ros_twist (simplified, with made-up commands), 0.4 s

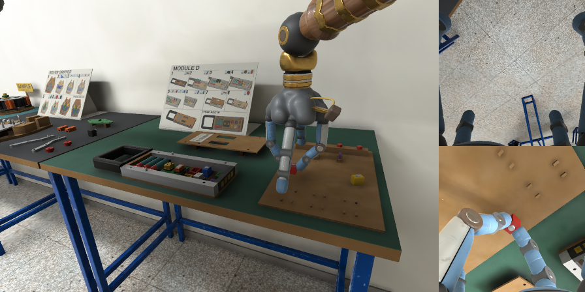R 536 -386 46, 0 0 -100, 0 100 0, 10, tips 0 -15 178, 135 0 166, 0 15 178, -134 0 166. L 249 867 217, 0 0 -100, 0 -100 0, 195, tips 0 110 179, 110 0 179, 0 -110 179, -110 0 179. Base. Camera -25 -467 306, 84 41 -35, 42 -91 -6

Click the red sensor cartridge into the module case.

right_twist: {linear: {x: -0.031, y: 0.176, z: 0.045}, angular: {x: 0.00, y: -0.01, z: -0.04}}
right_gripper: {position: 0.000}
right_thumb: {thumb_x: 0.000, thumb_y: 0.000, thumb_z: 0.000}
right_index: {index_x: -0.024, index_y: 0.000, index_z: 0.015}
right_middle: {middle_x: 0.000, middle_y: 0.000, middle_z: 0.000}
right_ring: {ring_x: 0.021, ring_y: 0.000, ring_z: 0.012}
left_twist: {linear: {x: 0.000, y: 0.000, z: 0.000}, angular: {x: 0.00, y: 0.00, z: 0.00}}
left_gripper: {position: 0.195}
left_thumb: {thumb_x: 0.000, thumb_y: 0.000, thumb_z: 0.000}
left_index: {index_x: 0.000, index_y: 0.000, index_z: 0.000}
left_middle: {middle_x: 0.000, middle_y: 0.000, middle_z: 0.000}
left_ring: {ring_x: 0.000, ring_y: 0.000, ring_z: 0.000}
cmd_vel: {linear: {x: 0.000, y: 0.000}, angular: {z: 0.000}}
